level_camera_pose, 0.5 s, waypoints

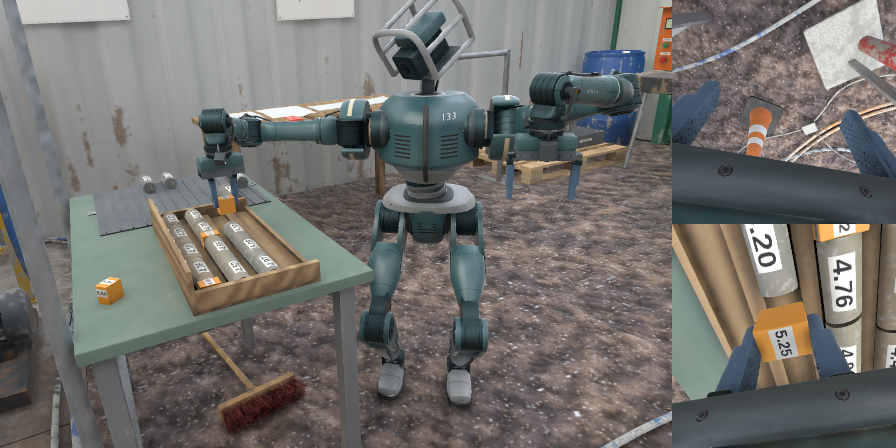R -311 412 1247, 0 100 1, -89 0 -46, 41. L 406 344 995, 0 100 0, 98 0 -21, 110. Base. Camera 507, -2 37 93, 100 5 0
R422603562500600501411500454041 L602586499500600500598500479110 B500500500

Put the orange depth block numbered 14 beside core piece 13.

R422613561499600501411500455031
